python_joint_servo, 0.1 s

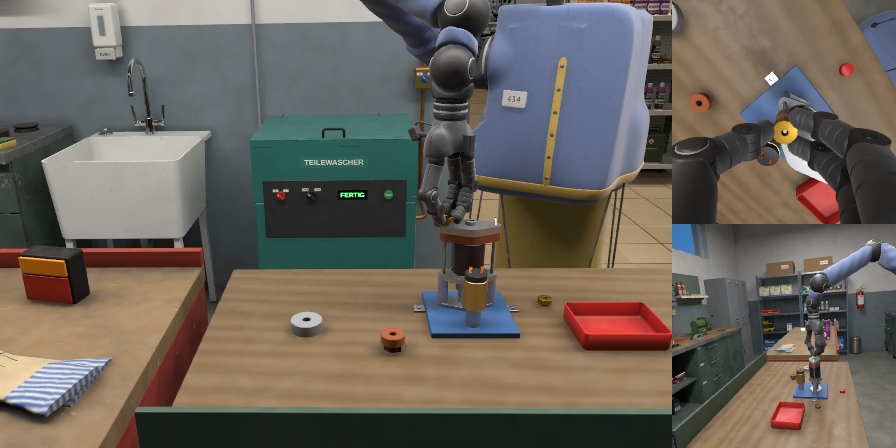R joints 126 17 -120 110 -61 25 13, 691 6 204, 1 0 -100, -98 20 -1, 13, tips 0 -21 176, 15 14 177, -15 15 177. Torso joints 673. Base. Camera 1693 437 578, -78 -53 -34, -56 83 -2
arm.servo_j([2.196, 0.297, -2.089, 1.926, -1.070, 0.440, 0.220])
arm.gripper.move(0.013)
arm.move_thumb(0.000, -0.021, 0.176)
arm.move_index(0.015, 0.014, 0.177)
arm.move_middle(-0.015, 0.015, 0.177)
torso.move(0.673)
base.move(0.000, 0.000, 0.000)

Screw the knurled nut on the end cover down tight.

arm.servo_j([2.167, 0.309, -2.046, 1.922, -1.118, 0.427, 0.654])
arm.gripper.move(0.000)
arm.move_thumb(0.000, 0.002, 0.166)
arm.move_index(0.015, -0.001, 0.171)
arm.move_middle(-0.015, -0.002, 0.170)
